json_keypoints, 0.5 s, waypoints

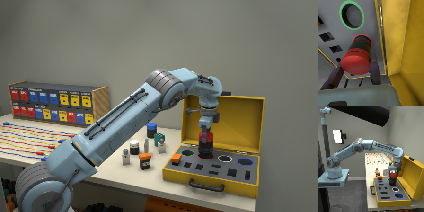R 670 -268 132, 0 0 -100, 100 -1 0, 58. Base. Camera -336 -465 544, 89 37 -27, 38 -93 -2
{"arm": {"points": [669.8, -267.8, 251.9, 630.7, -267.2, 131.9, 709.0, -268.1, 132.0]}, "base": [0.0, 0.0, 0.000]}

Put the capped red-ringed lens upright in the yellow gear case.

{"arm": {"points": [670.7, -268.0, 249.3, 635.4, -267.5, 129.6, 704.0, -268.3, 129.1]}}
